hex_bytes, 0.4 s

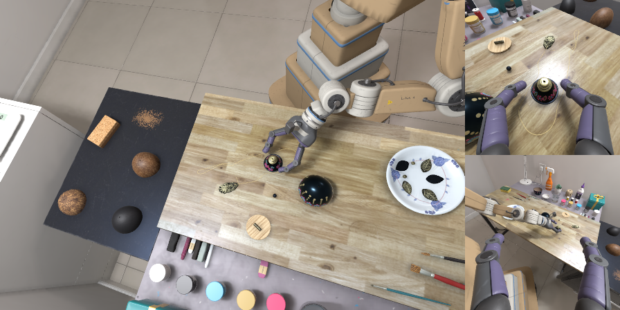R 37 479 611, 18 52 -84, -98 -2 -22, 126, tips 0 -74 146, 0 74 147. L -14 803 285, -66 61 -44, -56 0 83, 58, tips 0 39 148, 0 -36 148. Camera 839, -16 92 35, 99 17 0

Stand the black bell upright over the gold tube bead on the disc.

800800800800800800000800800800800800800800800800800800800BBD800789804800893804
